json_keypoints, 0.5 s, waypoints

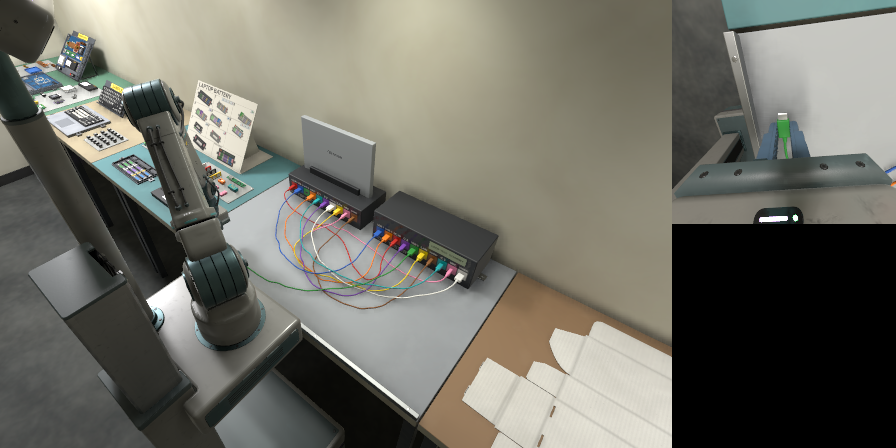R 262 363 17, 0 0 -100, 100 -4 0, 16. Base. Camera -180 -532 890, 58 49 -66, 64 -77 -1
{"arm": {"points": [261.8, 363.3, 137.3, 243.7, 363.8, 17.3, 279.5, 362.2, 17.2]}, "base": [0.0, 0.0, 0.000]}

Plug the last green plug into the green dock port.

{"arm": {"points": [306.3, 353.7, 204.3, 296.8, 357.0, 84.3, 315.4, 349.8, 84.3]}, "base": [-0.1, 0.0, 0.000]}
